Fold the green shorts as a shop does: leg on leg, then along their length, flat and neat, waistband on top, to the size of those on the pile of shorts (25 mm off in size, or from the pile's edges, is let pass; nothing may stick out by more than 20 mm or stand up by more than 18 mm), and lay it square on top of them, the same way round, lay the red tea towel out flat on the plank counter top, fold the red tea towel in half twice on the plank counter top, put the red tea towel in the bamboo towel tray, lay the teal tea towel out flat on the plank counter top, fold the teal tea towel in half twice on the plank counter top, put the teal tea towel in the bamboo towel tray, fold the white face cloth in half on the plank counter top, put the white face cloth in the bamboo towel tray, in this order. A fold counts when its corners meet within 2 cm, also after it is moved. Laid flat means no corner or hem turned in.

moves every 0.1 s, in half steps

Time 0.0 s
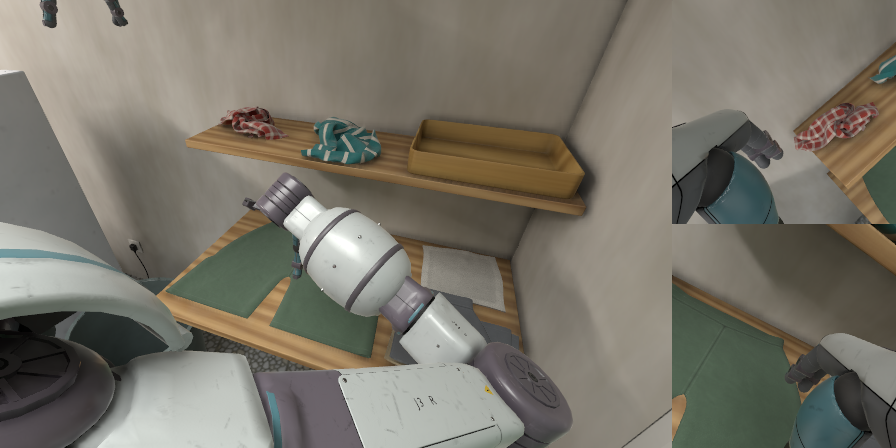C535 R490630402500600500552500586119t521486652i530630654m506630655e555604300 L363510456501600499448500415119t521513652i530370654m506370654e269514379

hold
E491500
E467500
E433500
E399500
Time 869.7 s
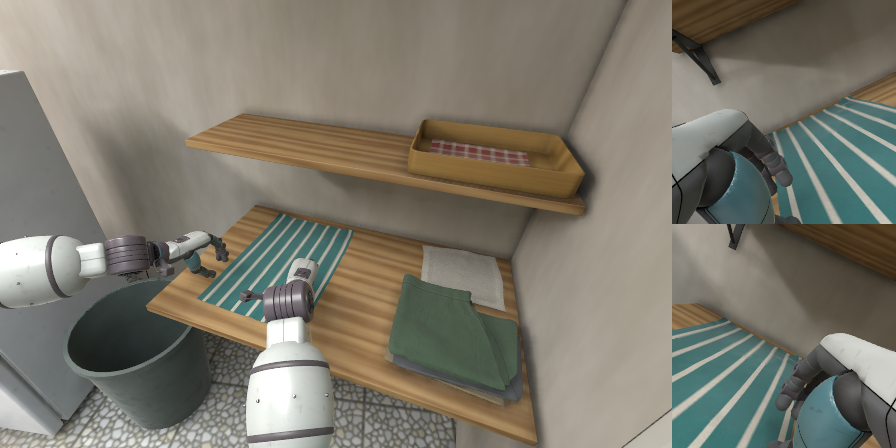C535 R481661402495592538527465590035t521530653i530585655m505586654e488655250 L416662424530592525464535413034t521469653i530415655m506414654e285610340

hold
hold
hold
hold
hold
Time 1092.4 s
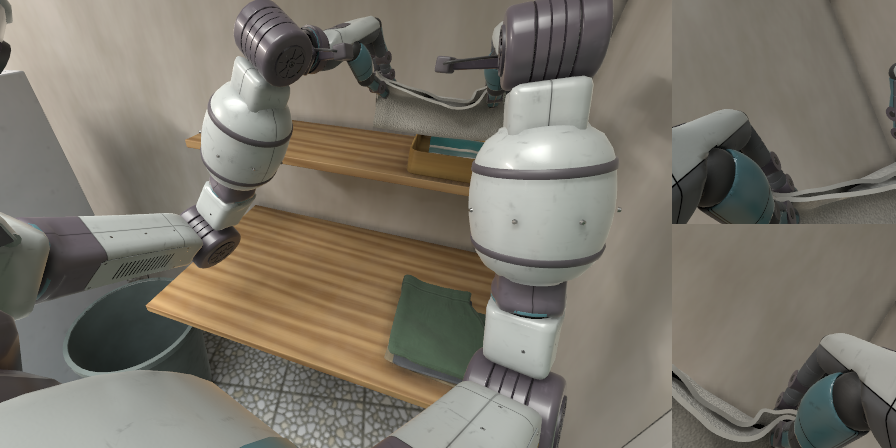C535 R572529396526575560527434571000t521546655i530567655m506566655e563611304 L525530412557571542466567434000t521458655i530438655m506437654e429609392

E465449
E449424
E444418
E456435
hold
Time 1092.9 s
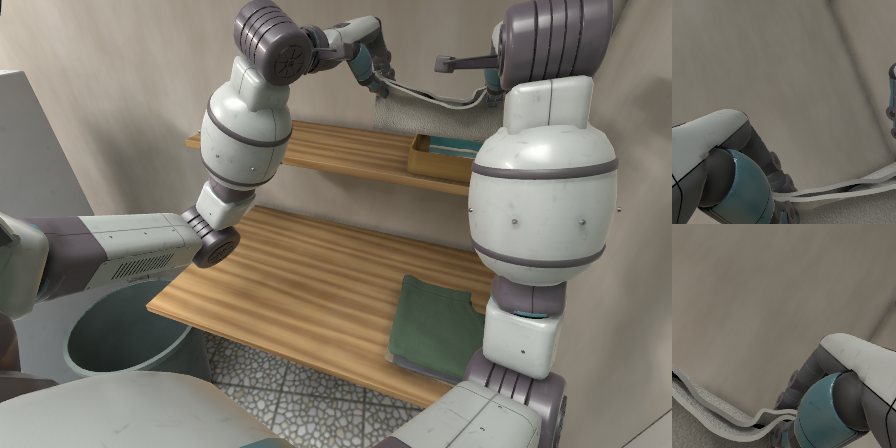C535 R571529396526575560527434571000t521546655i530567655m506566655e563611304 L525530412557571542466567434000t521458655i530438655m506437654e429609392

hold
hold
hold
hold
hold
R501500501 L501500501
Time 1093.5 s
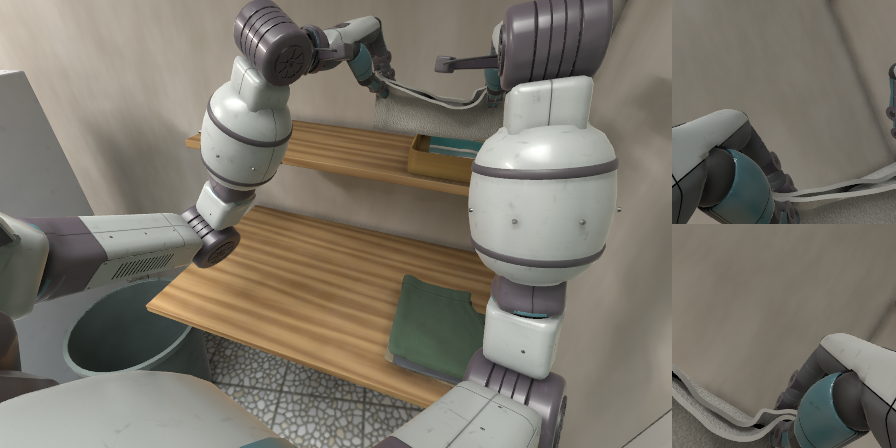C535 R571529396526575560527434571000t521546655i530567655m506566655e563611304 L525530412557571542466567434000t521458655i530438655m506437654e429609392

R507498504 L507498504
R516498509499498501500 L516496509499500501500
R528496517497496503500 L526496516e498476514
R536498523497496503500 L536496523497500500500e488464524
R544498530499496504500 L539496531496500502500e498466520
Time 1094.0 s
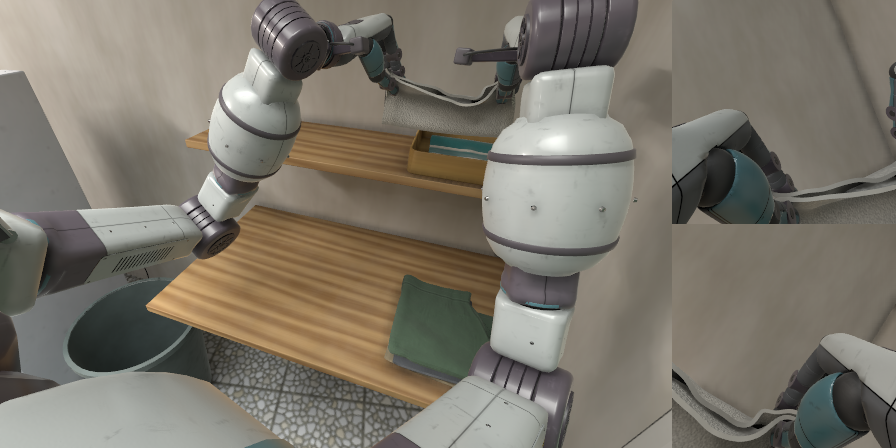C535 R577529399523577560526436572000t521546655i530567655m506566655e564608304 L532529416556572541465565433000t521458655i530438655m506437654e429604395

R546498532497496506500 L544496532496500502500e517476508
R548496534497496506500 L546496532496500502500e524482501
R548496534497496503500 L546496532496500499500e523480502
R548498534497496503500 L545498534496500499500e509470511
R545498534499494504500 L542498537496498502500e498460520
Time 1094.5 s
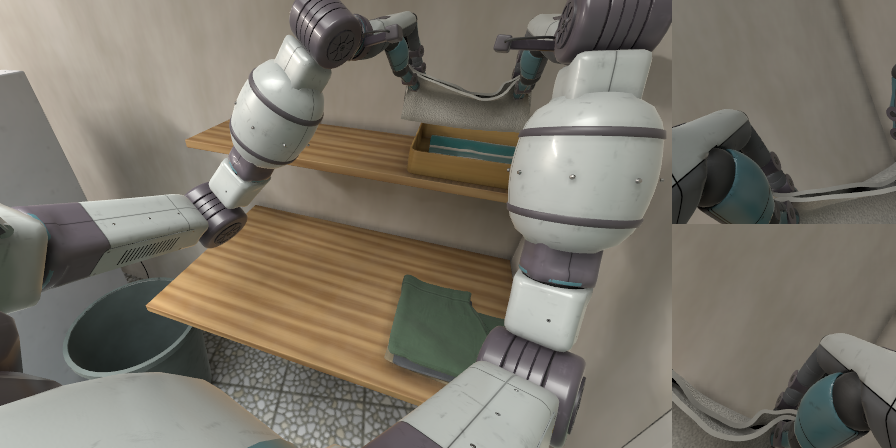C535 R590528408517580558526440575000t521546655i530567655m506566655e567602307 L543529424555574538465562430000t521458655i530438655m506437654e434598397

R542496537499494504500 L540496540496498502500e502462515
R541500538497496506500 L541498538e512472508
R542500537496496504500 L542500537497500500500e506470511
R541500538497496503500 L541498538497500500500e498460517
R541498538497498503500 L538498541496500502500e503462511
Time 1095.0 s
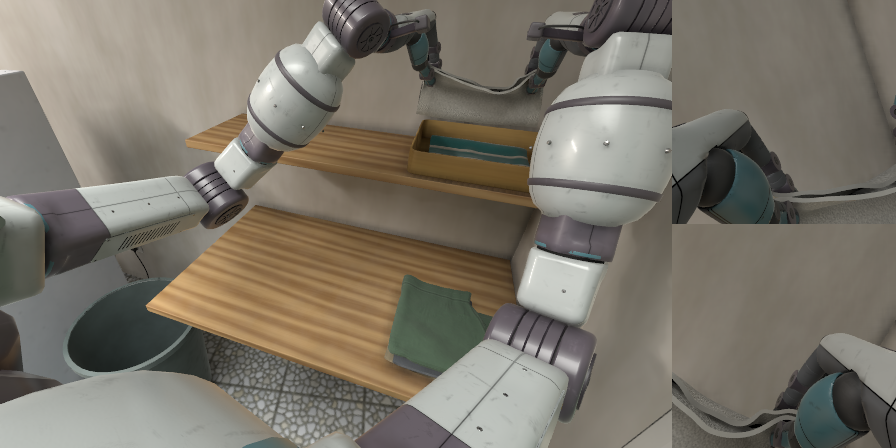C535 R600528418511582556525443578000t521546655i530567655m506566655e568595310 L554529434554576536464559428000t521458655i530438655m506437654e435588401

R540504542 L538502541e514476502
R541504544497500500500 L541504541496500499500e514474502
R543512545497500500500 L544510544496500499500e502462513
R543510545497500500500 L543510548497500500500e503462511
R540516545 L537514548497500500500e513476501
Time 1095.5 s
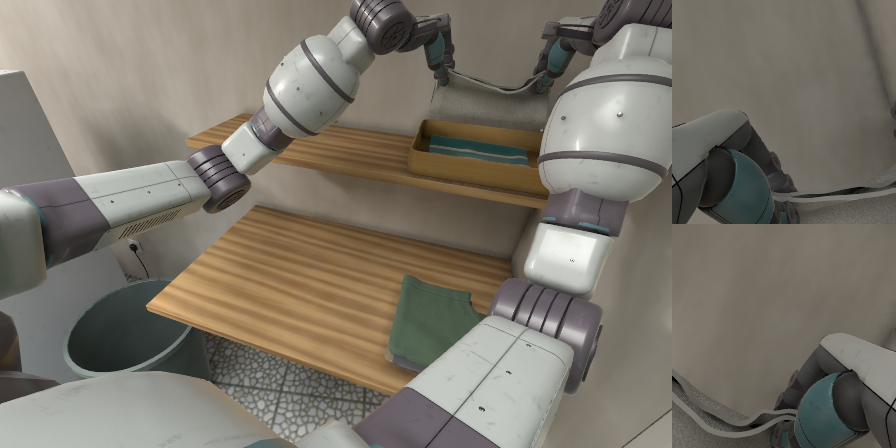C535 R611530429509584553525446580000t521546655i530567655m506566655e569586314 L565531446552579533464556425000t521458655i530438655m506437654e437579403

R534514545497502500500 L536516544497502500500
R530518541496502502500 L531518540496502502500
R524522536 L523522537496500502500
R518524533497500500500 L517524535
R512530531496500502500 L512532531497500500500
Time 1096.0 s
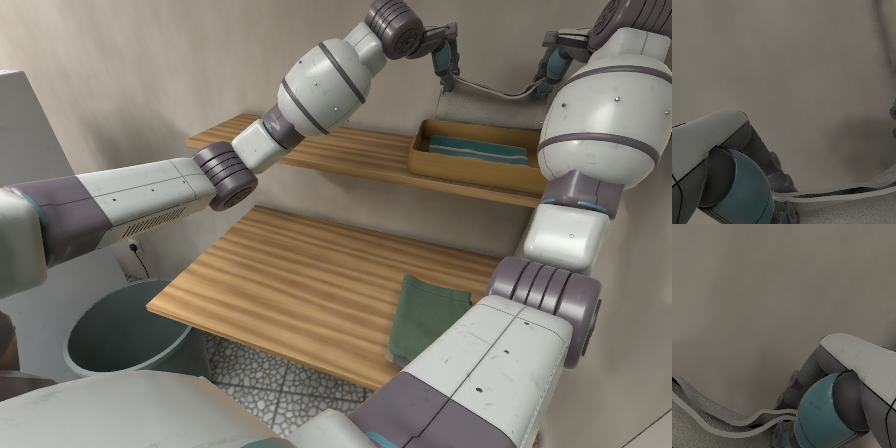C535 R618535439508586551526449582000t521546655i530567655m506566655e568580318 L571536455552580530463553424000t521458655i530438655m506437654e441576401

R508538527494500500500 L510540528494500500500
R506548522 L506546522494500500500
R506546517497502500500 L506546517496500502500
R505538510496502502500 L503538511
R503526506 L502526507497500500500
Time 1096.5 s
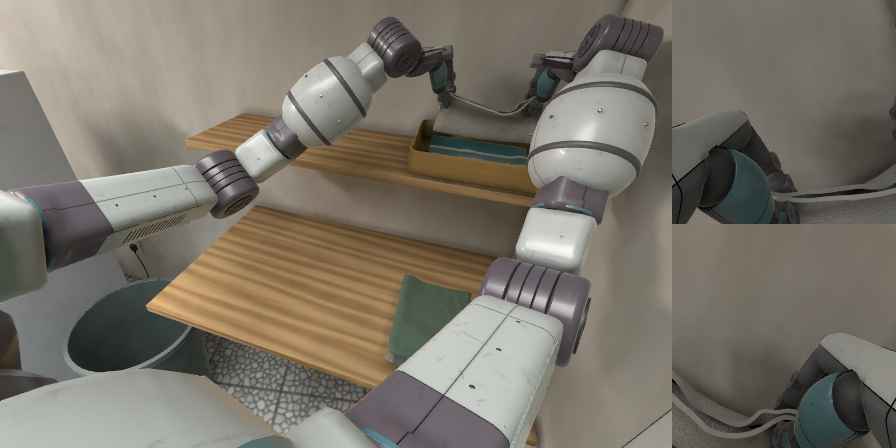C535 R620547444508588547527453584000t521546655i530567655m506566655e566581319 L573547460551582527462549422000t521458655i530438655m506437654e442580400

R500512503 L500514503e494502503
hold
hold
hold
R501502499
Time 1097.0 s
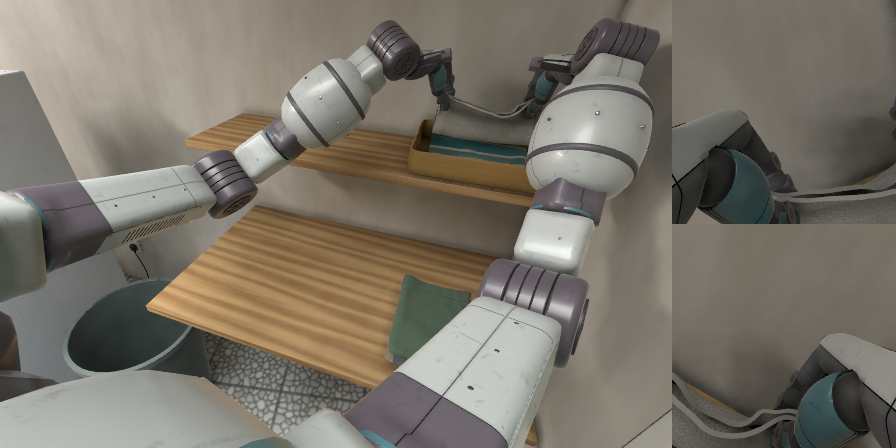C535 R619547444508588547527453584000t521546655i530567655m506566655e566582319 L573548460551582526462549421000t521458655i530438655m506437654e441581400

hold
hold
R501500499
hold
hold
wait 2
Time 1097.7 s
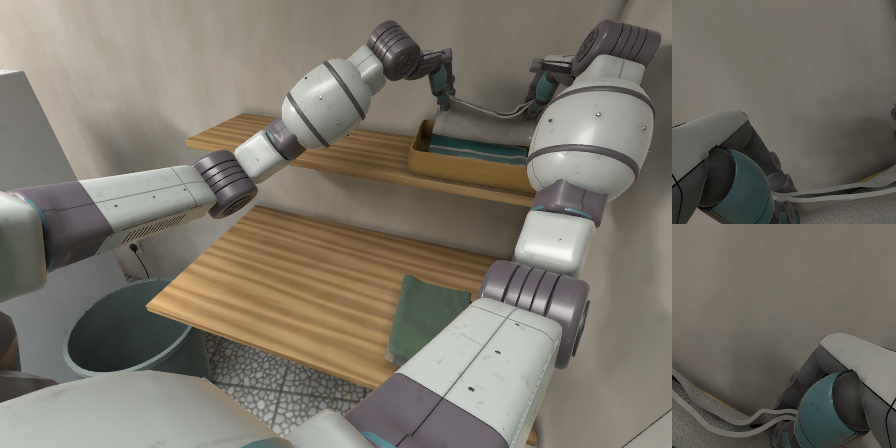C535 R620548444508588547527453584000t521546655i530567655m506566655e566582319 L573548460551582526462549421000t521458655i530438655m506437654e441581400

R500506503 L501506501
R502512504 L502510504
R502518507499500501500 L502518507499500501500
R503520506 L502522507
R503524506497500500500 L502526504499500501500
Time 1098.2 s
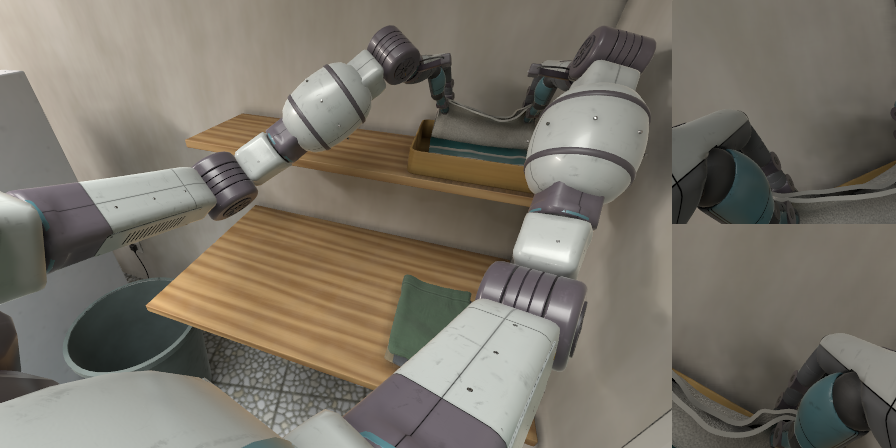C535 R620551445507588547527453584000t521546655i530567655m506566655e566583319 L574552461551582525462548421000t521458655i530438655m506437654e441582400

R503528503 L499526501
R500526497497500500500 L497524497496500502500
R497524492496500502500 L497524492
R495522485494500503500 L497522486493500502500
R494520480494500503500 L495522482493500502500
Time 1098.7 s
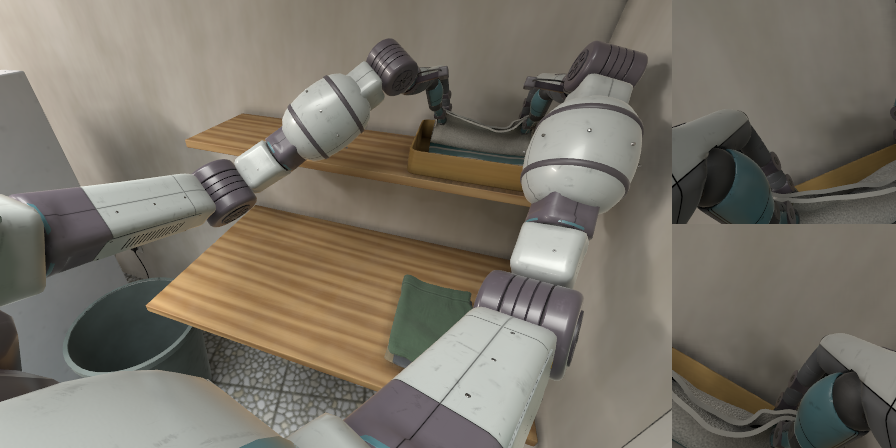C535 R620558444506590544528456586000t521546655i530567655m506566655e566586318 L573558460550584523461545420000t521458655i530438655m506437654e440586399

R494520480492500503500 L494520480493500502500
R492518482492500503500 L492518479493500505500
R492516482492500503500 L492516479492500503500
R492518479492498503500 L492516479492500503500
R494518478492498503500 L494518480492500503500
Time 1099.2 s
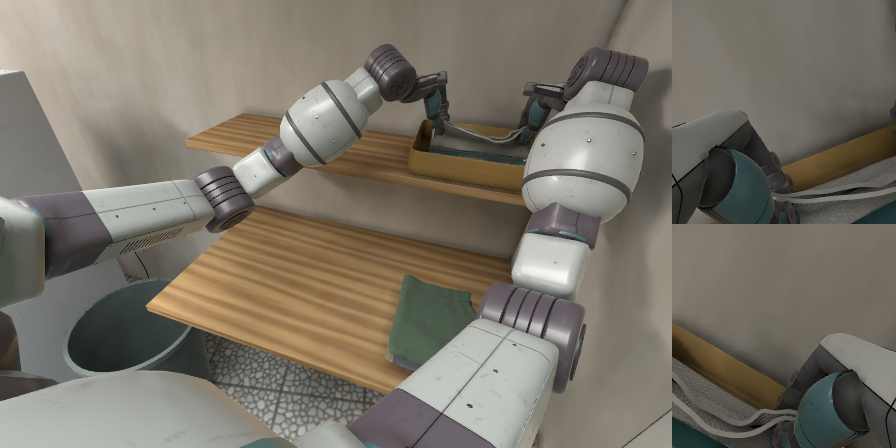C535 R618562438504593538529463588000t521546655i530566655m506565655e566589315 L571563454548586517460539417000t521458655i530439654m506437654e439589398

R494518478493500502500 L494516480493500505500
R494516478493500502500 L494518478494500503500
R492516479493500502500 L492516476493500502500
R492514479493500502500 L492516479493500502500e492508500
R492516479494500503500 L492514479494500503500
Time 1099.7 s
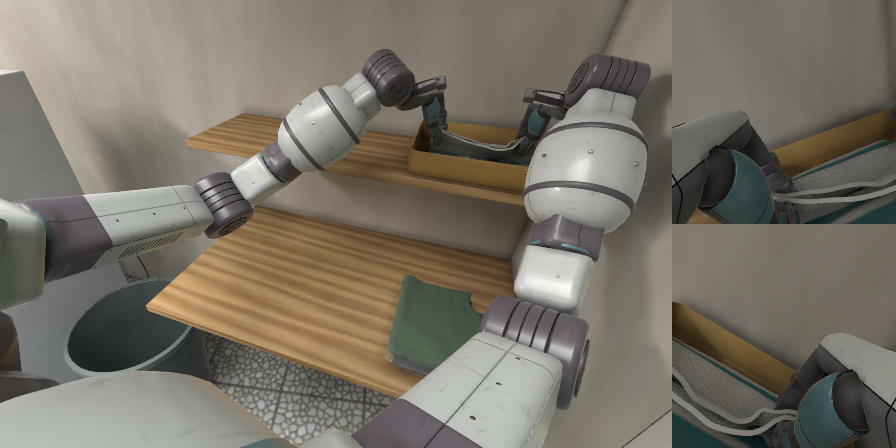C535 R616567432503595532529468590000t521546655i530566655m506565655e567593312 L569567448546588512460533415000t521458655i530439654m506437654e438592398

R494516480494500503500 L491514481494500503500
R495512482494500503500 L495512482
R497508486 L497510486496500502500
R497506489497500500500 L495506490
L497504494
